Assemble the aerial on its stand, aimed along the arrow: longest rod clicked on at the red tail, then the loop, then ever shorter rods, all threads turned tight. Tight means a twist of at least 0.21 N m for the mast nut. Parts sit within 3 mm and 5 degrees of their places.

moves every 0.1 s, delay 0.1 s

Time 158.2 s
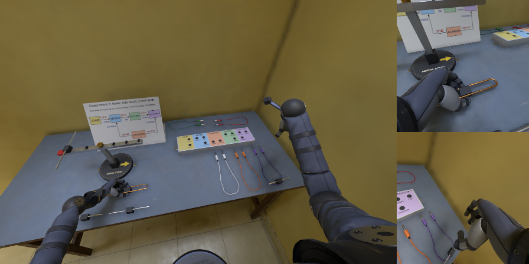C545 R597621371500600500579500561025t516519607i516574607m506544574r490541566l478539559e595611287 L408682327554583512522500402013t515473624i515433625m506456575r490460566l478461559e404622223 E488545

Lt500499500i500501500
Lt500493498i501507498m500500499r500500499
Lt501486496i502513496m500500497r500500497l501500497
Lt502481494i503518494
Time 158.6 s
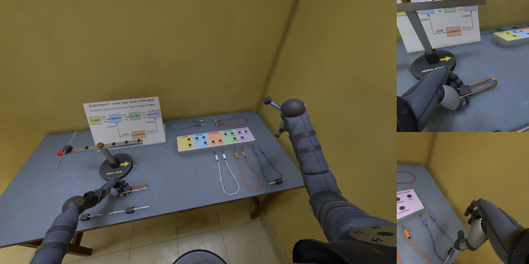C545 R597621371500600500579500561025t516519607i516574607m506544574r490541566l478539559e595611287 L408682327554583512522500402010t515471625i515435625m506456574r490460565l478461559e404622223 E488545

Lm500500497r500500497
Lt502482494i503518494m500500497r500500497l501500498
Lm500500497l501500498
Lt501489497i502512496m500500497r500500497l500500498
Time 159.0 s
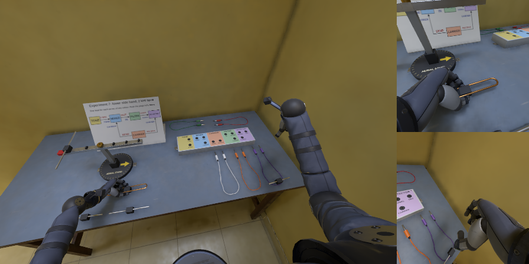C545 R597621371500600500579500561025t516519607i516574607m506544574r490541566l478539559e595611287 L408682327554583512522500402007t515468624i516437625m506456570r491460561l479461555e404622223 E488545

Lt501493498i501508498m500500497r500500497l500500498
L500498500m500500497l500500498
L500488500500498500500m500500497r499499498l500499498
L499476500500495500500m500500497r499499498
